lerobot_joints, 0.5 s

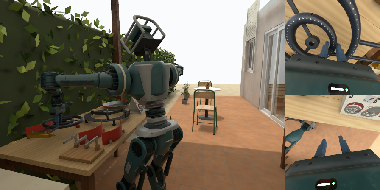R joints 102 69 -98 101 -85 93 -20, 441 -365 238, -1 0 -100, 79 -61 0, 40. L joints 100 72 -118 94 -88 72 -115, 437 438 116, -1 1 -100, -69 72 1, 25. Torso joints 431. Base. Camera -770 726 471, 75 -64 -16, -65 -76 -3
{"right_j1.pos": 102.4, "right_j2.pos": 68.7, "right_j3.pos": -98.1, "right_j4.pos": 101.4, "right_j5.pos": -84.7, "right_j6.pos": 92.8, "right_j7.pos": -19.7, "right_grip.pos": 37, "left_j1.pos": 100.4, "left_j2.pos": 71.8, "left_j3.pos": -117.8, "left_j4.pos": 93.7, "left_j5.pos": -88.2, "left_j6.pos": 72.5, "left_j7.pos": -115.1, "left_grip.pos": 22, "t1.pos": 430.6, "forward.pos": 0.0, "left.pos": 0.0, "turn_left.pos": 0.0}

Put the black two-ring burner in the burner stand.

{"right_j1.pos": 102.3, "right_j2.pos": 69.0, "right_j3.pos": -98.2, "right_j4.pos": 101.7, "right_j5.pos": -84.8, "right_j6.pos": 92.6, "right_j7.pos": -19.7, "right_grip.pos": 37, "left_j1.pos": 105.9, "left_j2.pos": 70.1, "left_j3.pos": -117.6, "left_j4.pos": 101.1, "left_j5.pos": -87.5, "left_j6.pos": 76.4, "left_j7.pos": -77.4, "left_grip.pos": 0, "t1.pos": 431.2, "forward.pos": -0.1, "left.pos": 0.0, "turn_left.pos": 0.0}
